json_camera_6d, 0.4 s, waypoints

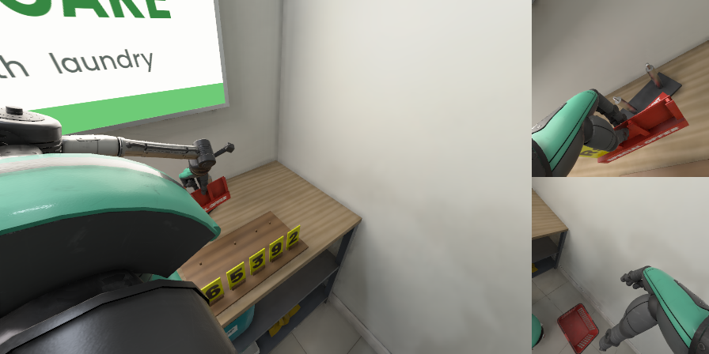R 380 168 -48, 0 81 59, 62 -46 64, 96, tips 15 -12 123, 21 106 124, 4 106 125, -13 107 122, -28 104 102. L -232 49 744, 2 82 58, 74 38 -56, 0, tips 15 -38 124, 23 -51 126, 5 -53 125, -10 -40 59, -21 -40 53. Base. Head 48 36. Camera 687, 0 -81 -59
{"right": {"position": [0.380, 0.168, -0.048], "rotation": [-0.787, -0.359, 0.502, 0.617, -0.463, 0.636], "gripper": 0.096, "thumb": [0.015, -0.012, 0.123], "index": [0.021, 0.106, 0.124], "middle": [0.004, 0.106, 0.125], "ring": [-0.013, 0.107, 0.122], "little": [-0.028, 0.104, 0.102]}, "left": {"position": [-0.232, 0.049, 0.744], "rotation": [0.676, -0.438, 0.593, 0.737, 0.379, -0.560], "gripper": 0.000, "thumb": [0.015, -0.038, 0.124], "index": [0.023, -0.051, 0.126], "middle": [0.005, -0.053, 0.125], "ring": [-0.010, -0.040, 0.059], "little": [-0.021, -0.040, 0.053]}, "base": [0.000, 0.000, 0.000], "head": [0.836, 0.627]}

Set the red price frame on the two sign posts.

{"right": {"position": [0.379, 0.168, -0.049], "rotation": [-0.787, -0.359, 0.502, 0.617, -0.462, 0.636], "gripper": 0.096, "thumb": [0.015, -0.012, 0.123], "index": [0.021, 0.106, 0.124], "middle": [0.004, 0.106, 0.125], "ring": [-0.013, 0.107, 0.122], "little": [-0.028, 0.104, 0.102]}, "left": {"position": [-0.284, -0.046, 0.796], "rotation": [0.549, -0.499, 0.670, 0.836, 0.311, -0.453], "gripper": 0.000, "thumb": [0.018, -0.053, 0.118], "index": [0.021, -0.042, 0.123], "middle": [0.005, -0.047, 0.122], "ring": [-0.010, -0.041, 0.059], "little": [-0.021, -0.040, 0.053]}, "base": [0.000, 0.000, 0.000], "head": [0.834, 0.625]}
